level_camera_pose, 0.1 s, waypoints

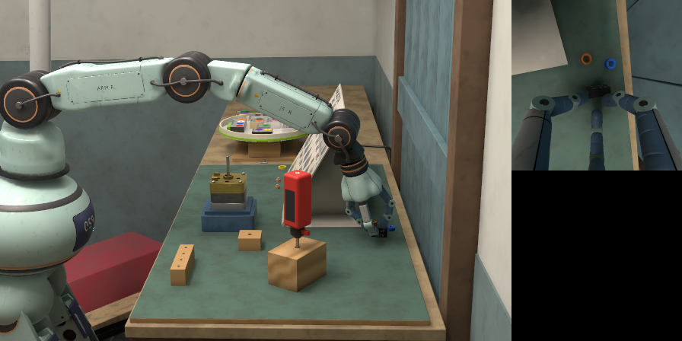R 255 654 1663, 32 94 10, 70 -16 -70, 21, tips 0 -22 143, 15 8 141, -14 8 141. Base. Camera 693, -1 29 96, 100 2 0
R564663666532594510570484430021t500500500i500500500m500500500 B500500500

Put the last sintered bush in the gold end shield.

R564665666533594510570483430054t500487504i516509505m484509506 B500501500
